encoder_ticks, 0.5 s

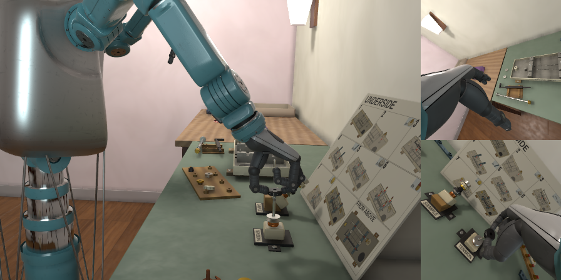R joints 50 117 -107 89 44 7 73, 158 -728 89, 0 0 -100, 77 -64 0, 13, tips 17 26 107, 18 64 108, 6 44 67. L joints 92 -8 -63 90 44 -115 77, 464 -91 347, 0 0 -100, -100 0 0, 96, tips 15 12 123, 21 -106 124, 4 -106 125. Torso joints 324. Base. Camera -416 -1132 332, 69 70 -19, 72 -70 2
2614,3382,831,3061,2551,2126,2880,13,17,26,107,18,64,108,6,44,67,3097,1956,1334,3070,2547,738,2920,96,15,12,123,21,-106,124,4,-106,125,324,0,0,2048

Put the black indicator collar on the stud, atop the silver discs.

2706,3355,755,3034,2555,2113,2847,10,16,28,106,19,60,106,6,44,66,3097,1956,1334,3070,2547,738,2920,96,15,12,123,21,-106,124,4,-106,125,324,0,0,2048
